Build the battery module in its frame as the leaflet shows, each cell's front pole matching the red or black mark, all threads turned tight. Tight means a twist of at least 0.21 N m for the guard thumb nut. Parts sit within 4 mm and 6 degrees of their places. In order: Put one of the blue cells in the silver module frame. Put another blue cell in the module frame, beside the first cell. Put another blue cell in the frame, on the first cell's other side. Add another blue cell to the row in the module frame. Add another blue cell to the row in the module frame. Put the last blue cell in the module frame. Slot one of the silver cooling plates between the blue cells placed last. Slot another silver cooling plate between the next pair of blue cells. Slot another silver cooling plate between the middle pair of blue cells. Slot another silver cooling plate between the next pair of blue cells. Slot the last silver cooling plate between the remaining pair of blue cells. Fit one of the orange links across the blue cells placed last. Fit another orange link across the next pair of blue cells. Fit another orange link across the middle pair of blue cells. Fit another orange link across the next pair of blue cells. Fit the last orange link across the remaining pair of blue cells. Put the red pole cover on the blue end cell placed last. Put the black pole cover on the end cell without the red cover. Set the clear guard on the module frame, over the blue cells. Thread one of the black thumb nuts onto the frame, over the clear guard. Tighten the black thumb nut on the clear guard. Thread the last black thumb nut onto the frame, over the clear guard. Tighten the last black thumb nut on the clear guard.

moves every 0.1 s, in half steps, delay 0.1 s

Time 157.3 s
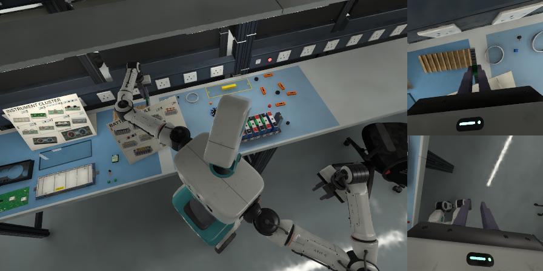C561 R621738305501600500548500412033e622704237 L404778475500600501598500521014e404707400

L606488493499498498500e503508509
Re501502502 L609490492
L607490492
L607490491497500499500
L607488491
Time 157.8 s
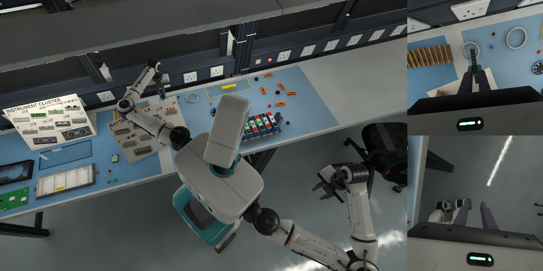C561 R621738305501600500548500412033e622704237 L432774473499600501598501522014e405709402

L606488489
L605488487
L605488485499498498500
L605488487
L605490485
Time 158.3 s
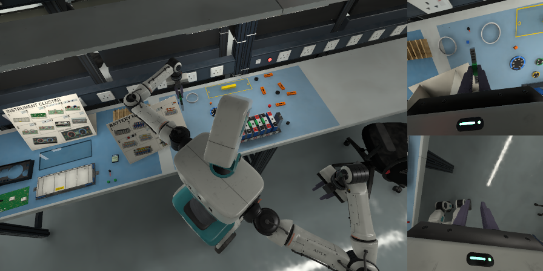C561 R621738305501600500548500412033e622704237 L461771470500600500597500523014e412709412

L604490483500500500500
L604488483
L606488482
L605488480
L604488481499498498500
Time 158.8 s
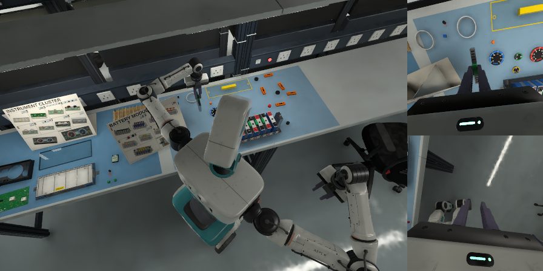C561 R621738305501600500548500412033e622704237 L490769465499600500597501523014e426711424

L603488479
L605490479
L604490477e581496533
L604488477
L602486475
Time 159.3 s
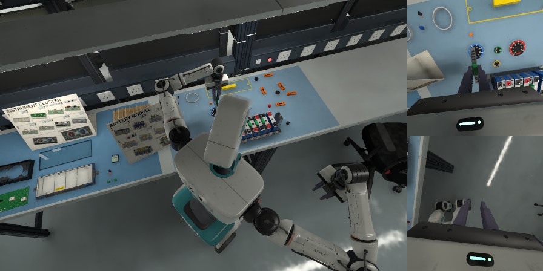C561 R621738305501600500548500412033e622704237 L519766460500600500597501524014e447712435

L602488475502498499500
L603488475
L603488473
L602488471499500498500
Re499500498 L602488471e594486491
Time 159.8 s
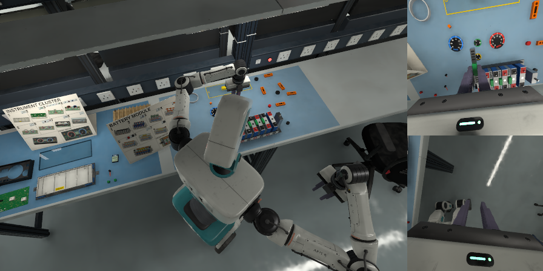C561 R621738305501600500548500412033e622704237 L547763452499600500597501525014e472712439

L601490469e596486484
L601488469502498499500e595488475
L600488470e593486468
L601488467e594482459
L600490465
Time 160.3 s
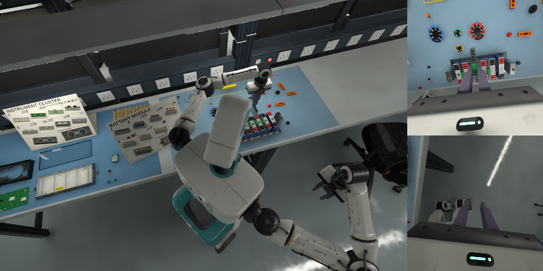C561 R621738305501600500548500412033e622704237 L574760444499600500597501526014e500708433

L600492465
L593502470
L582516474501498497500
L554532484
L525538493
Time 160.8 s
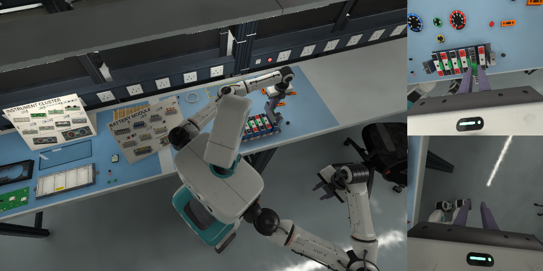C561 R621738305501600500548500412033e622704237 L599761435499600499596501527014e527705415

L506528500
L501510502
hold
hold
hold
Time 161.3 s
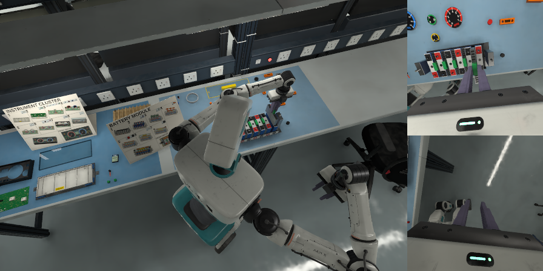C561 R621738305501600500548500412033e622704237 L600766435500600500596500527014e529707412

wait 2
L500514500
L499528498
L499532498
L500530500500502500500
L500542500
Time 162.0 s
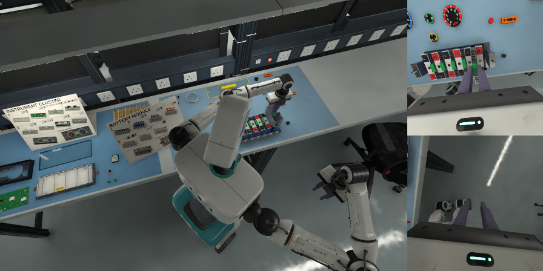C561 R621738305501600500548500412033e622704237 L600771435500600500596500527014e529710413

L500556500
L500562500
L500560500e497526499
L500548500e501516497
L500532500
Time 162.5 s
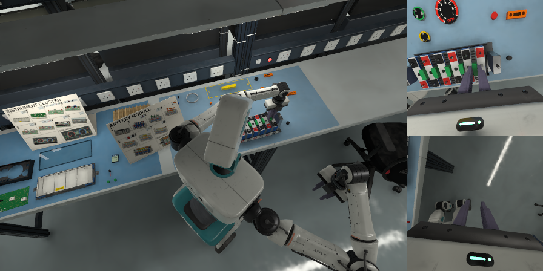C561 R621738305501600500548500412033e622704237 L600786435500600500597500526014e528717413

L500514500
L500502500
hold
hold
L500500500500500500510
L500500500500500500508
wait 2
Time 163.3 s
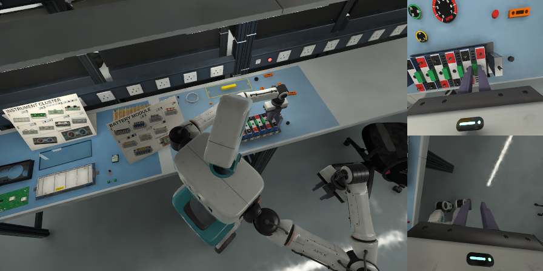C561 R621738305501600500548500412033e622704237 L600789435500600500597500526014e529719413

hold
hold
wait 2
L500480500
L497458499
L485432499
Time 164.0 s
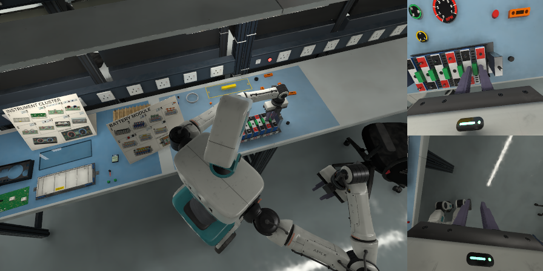C561 R621738305501600500548500412033e622704237 L600788435500600500597500526022e528718413

L465420497
L437426496
L413444494
L403456494e403488563
L398462493e406488552
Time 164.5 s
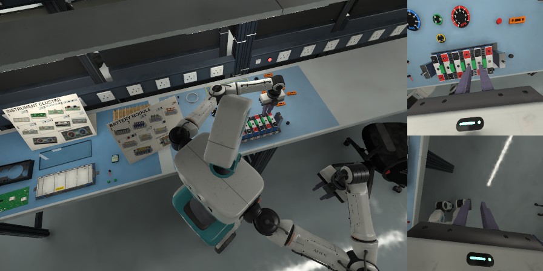C561 R621738305501600501548500412033e622704237 L588770434501600501597499526022e513712426

L397462491e406492541
L398462493e414492532
L398462493e411488524
L398464493e407470518
L398464493e407472511
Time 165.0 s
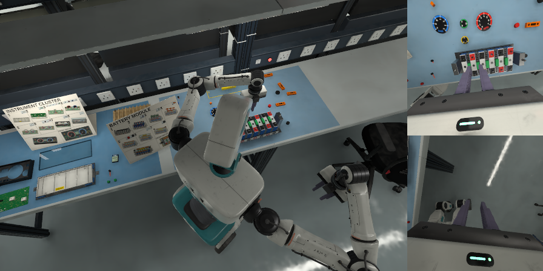C561 R621738305501600501548500412033e622704237 L561759432501600501597499526022e487709437

L398462493e411486505
L397460491e411486499
L398462493e408476492
L400462492e413478486
L400462492
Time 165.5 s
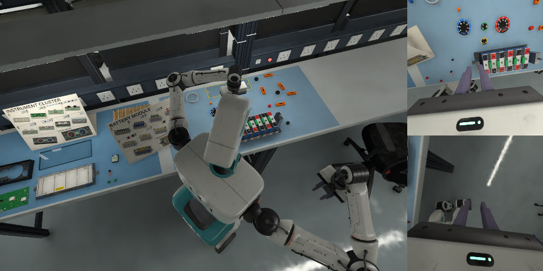C561 R621738305501600500548500412033e622704237 L533749430501600501597499526022e461703438

L400462492
L404466493
L427472496
L450480496
L474490498
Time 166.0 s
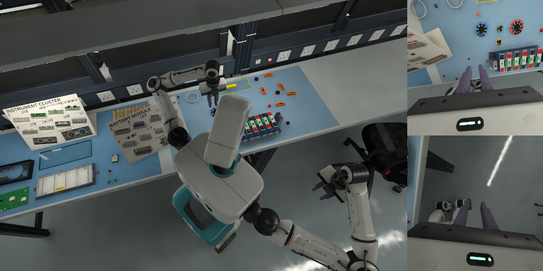C561 R621738305501600501548500413033e622704237 L508739428501600501597499526022e439703432

hold
hold
hold
B500500501
B500500505
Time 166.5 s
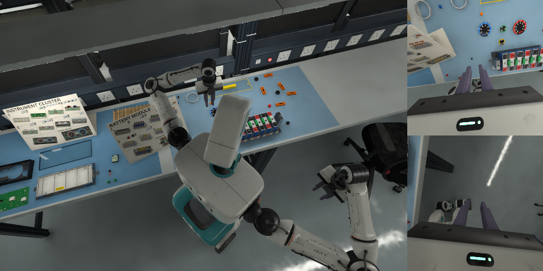C561 R621738305501600500548500412033e622704237 L505738428500600500597500526022e437703431

B500500510
B500500516
B500500521
L498500501 B500500526
R501500502 B500500531
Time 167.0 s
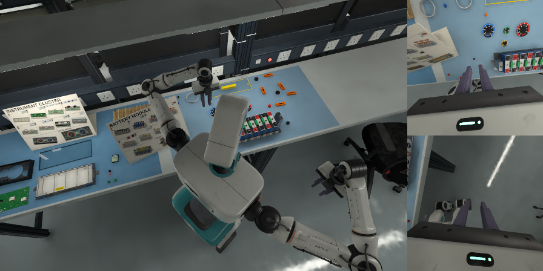C561 R621738310501600501552500415033e625704243 L500738428500600500595500530022e432703428

B500500537
B500500542
B500500546
L499500498 B500500550
R498500501 L499500498500498500500 B500500554
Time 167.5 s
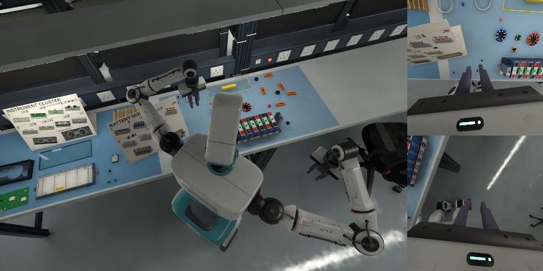C561 R620738328501600501564500423033e633704261 L482738426500600500590500544022e415703416

B500500558
B500500563
B500500566
L498500501 B500500569
B500500572
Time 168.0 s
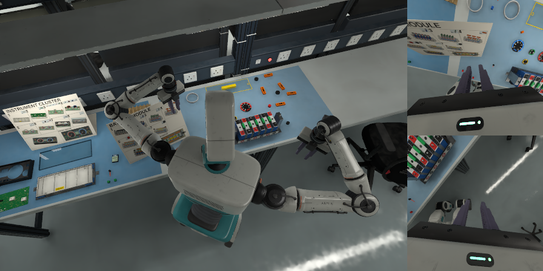C561 R613738354500600501580500440033e641704292 L456738418500600500577500564022e393703393

B500500576
B500500578
B500500580
B500500581
B500500583
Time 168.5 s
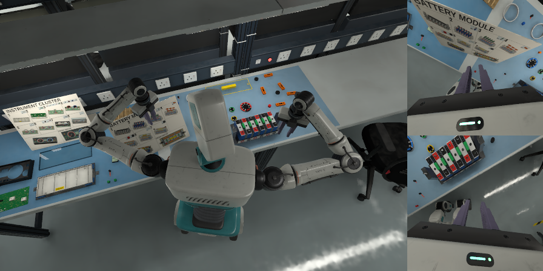C561 R595738383500600501594500465033e640704332 L426738400500600500556500583022e374703358

B500500584
B500500585
B500500586
R498500501 B500500586
B500500585
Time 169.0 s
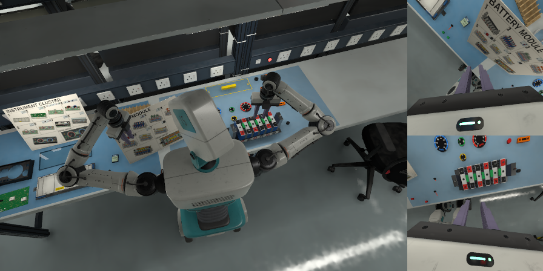C561 R567738408500600501600500497033e625704374 L401738371500600500526500596022e365703314

B500500585
B500500584
B500500583
B500500581
B500500579
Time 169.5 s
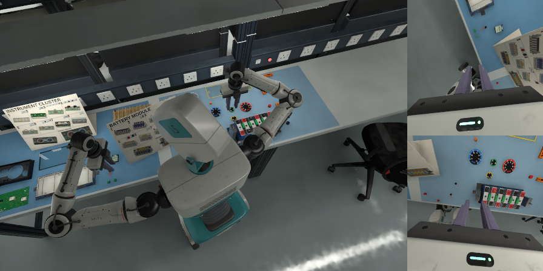C561 R532738423500600501596500529033e598704410 L387738335500600500494500600022e370703270

B500500577
B500500575
B500500572
R503500501 B500500569
B500500565
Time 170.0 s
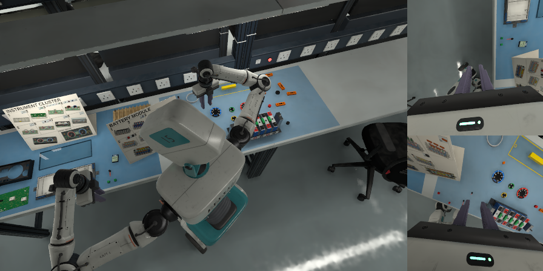C561 R498738427500600501583500555033e565704433 L384738301500600500466500594022e387703233

B500500561
B500500558
B500500554
B500500549
L501500502 B500500545
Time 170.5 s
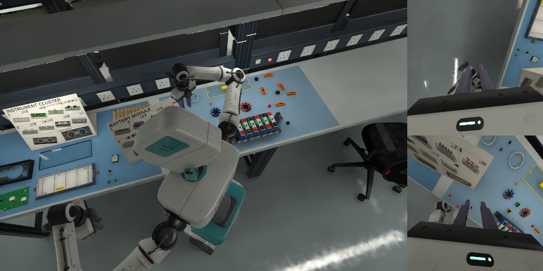C561 R471738423500600501569500573033e535704444 L389738274500600500445500584022e408703209

B500500540
B500500535
B500500530
B500500525
B500500520
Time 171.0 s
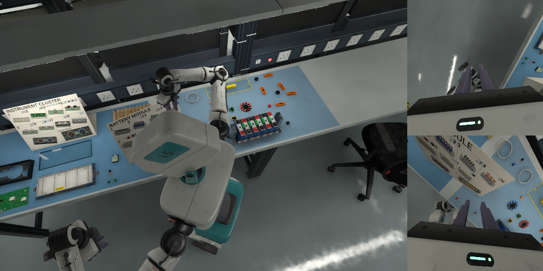C561 R455738417499600500557500582033e515704447 L396738258500600500434500575022e423703196

B500500515
R503500501 L499500503 B500500509
B500500504
B497500504
B490500509
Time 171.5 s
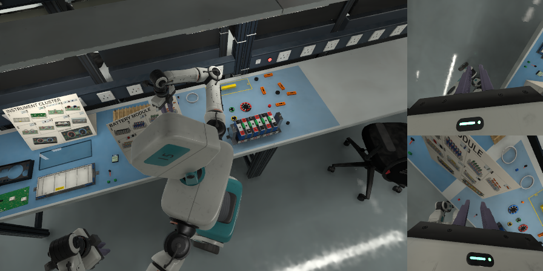C561 R450738414499600500553500585033e509704447 L398738253500600500430500571022e428703192

L501500497500502500500 B482500515
B474499522
B467499529
R500500500 B460499535
R499498498 B454499540
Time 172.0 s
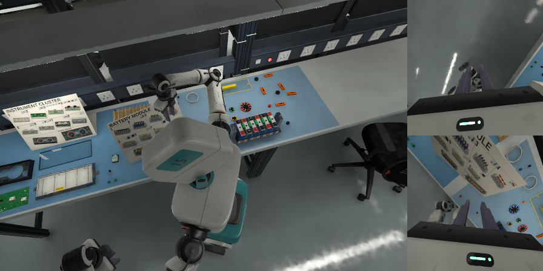C561 R453738408499600500547500588033e510704445 L412738243500600500426500567022e447703185

L503500497 B448498545
L504498499500498500500 B443497549
B439497553
B436497556
L500500500 B433496559
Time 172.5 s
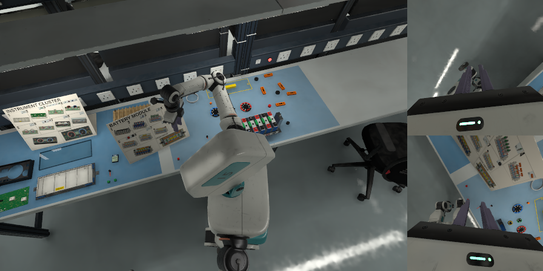C561 R465738391499600500531500595033e514704437 L454738221500600500415500552022e498703170

B430496561
B429496562
B429496562
B430496561
B431496560
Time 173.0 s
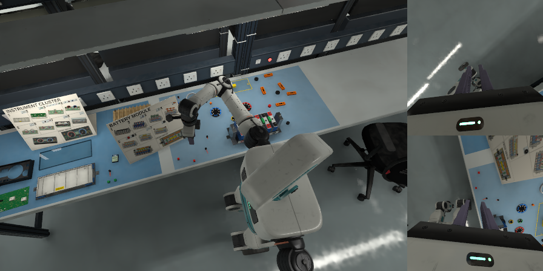C561 R485738372499600500508500600033e522704429 L513738205500600500405500531022e568703165

B433496558
L500500500 B437496556
B441497552
B445498548
B450498543
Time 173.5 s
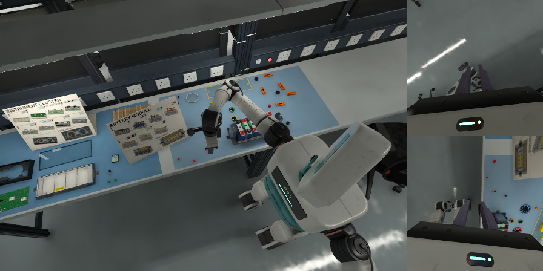C561 R506738360499600500487500599033e530704423 L570738203500600500401500510022e632703176

L498500501 B456498538
B463499533
B470500527
B477500520
B484500514
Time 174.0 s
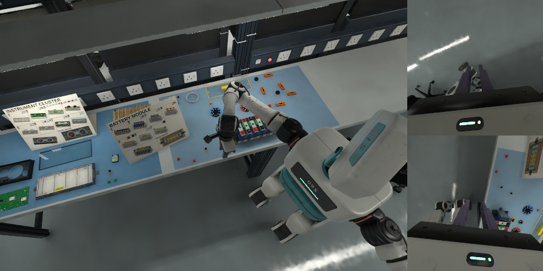C561 R522738355499600500473500596033e536704420 L607738208500600500400500496022e671703189

R499502503 L496500501 B492500507
B495500498
B489500485
B478500471
R504498505 L503498503500502500500 B466501458
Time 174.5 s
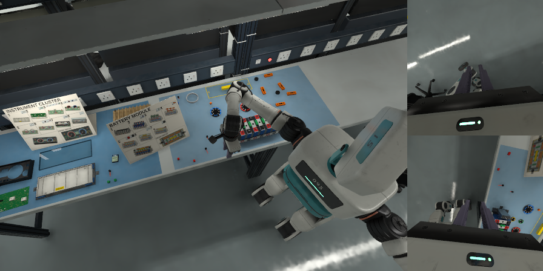C561 R526738356499600500472500596033e541704423 L612738210500600500400500495022e678703193

R504498505 B455502447
B448503438
L501498502 B443504432
B441504428
B440504427
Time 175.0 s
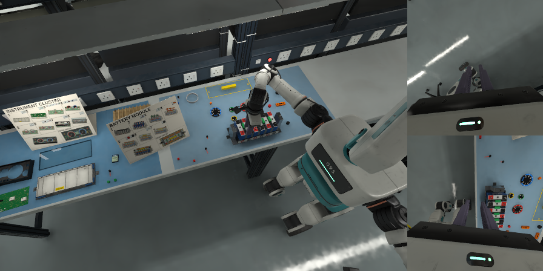C561 R557738390499600500493500600033e586704452 L611738229501600500401500517022e671703198

B442504429
R500500500 B447503434
B453503441
B461502451
L499502498 B471501463
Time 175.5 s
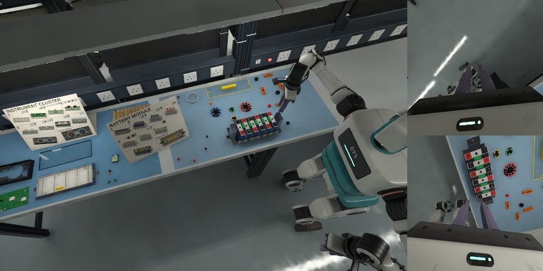C561 R605738422499600500519500598033e648704474 L615738252500600500409500542022e665703207

B482501477
R495500498 L497502499 B492500491
L499502496
hold
R500502500
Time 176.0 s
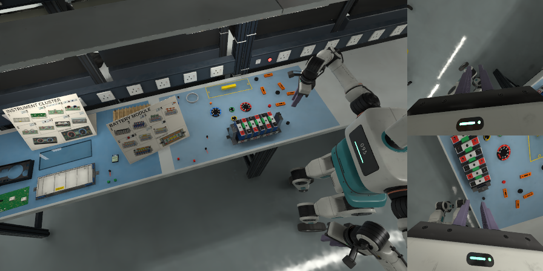C561 R620738428499600500526500597033e666704477 L617738258500600500413500549022e664703209

hold
hold
hold
R498510513500498500503
R496524531500496500507
R493540553500492500500
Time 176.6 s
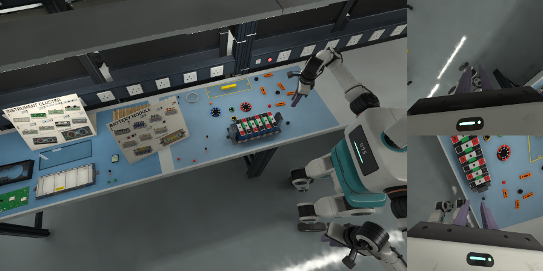C561 R619739429499600500525500597033e667704477 L617738258500600500413500549022e664703209

R488550570500490500506
R487556579500488500500
R488560580500488500505
R488560580501488502500
R488560582501488502506
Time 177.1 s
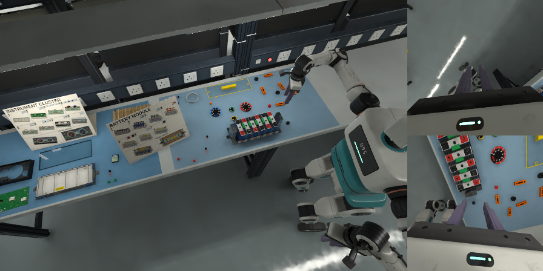C561 R617753447500600499516500599051e680709480 L617738258500600500413500549022e664703209

R488560582503488501500
R486560581503488501505
R486560581501488502500
R488558580501488502506
R488558580503488501500
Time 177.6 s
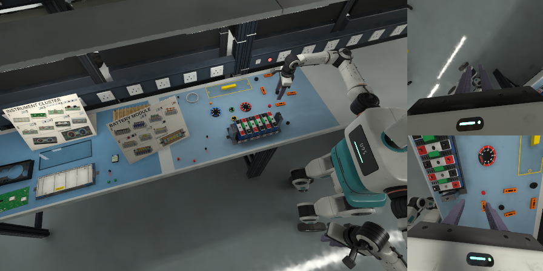C561 R613769470500600500505501600062e687710481 L617738258500600500413500549022e664703209

R486560581503488501505
R486560581501488502500
R486560581501488502505
R485560579501488502500
R484558577501488502506
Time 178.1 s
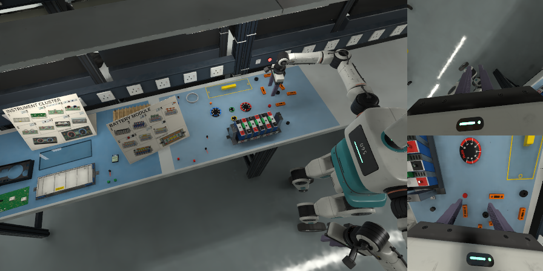C561 R610786492500600500493500600078e684712481 L617738258500600500413500549022e664703209

R484558577503490501500
R485556573503490501500
R488544557503492501500e455514492
R490528537501494502500e466506493
R491512518
